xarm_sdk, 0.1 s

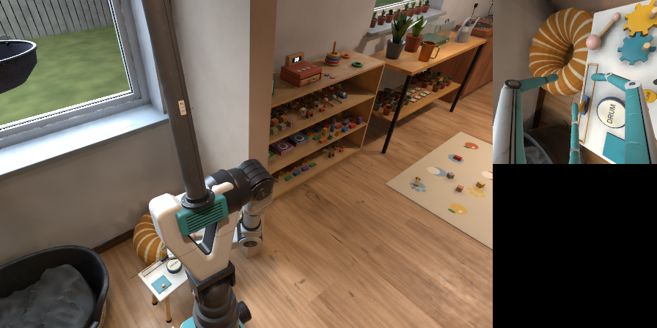R 588 -51 361, 57 -11 -82, -79 20 -58, 78, tips 0 -46 200, 39 23 200, -39 23 200. Base. Camera -498 201 1726, 65 -43 -63, -55 -84 0
arm.set_servo_cartesian([588.3, -51.3, 360.8, -144.9, 1.4, -103.0])
arm.set_gripper_position(379)
arm.move_thumb(0.0, -45.5, 199.7)
arm.move_index(39.4, 22.7, 199.8)
arm.move_middle(-38.9, 23.0, 199.8)
base.move(0.0, 0.0, 0.0)

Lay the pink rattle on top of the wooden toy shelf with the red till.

arm.set_servo_cartesian([593.2, -92.7, 348.1, -144.8, 1.9, -114.5])
arm.set_gripper_position(377)
arm.move_thumb(0.0, -45.9, 199.7)
arm.move_index(39.2, 22.4, 199.8)
arm.move_middle(-38.4, 22.6, 199.8)
base.move(0.0, 0.1, 0.0)
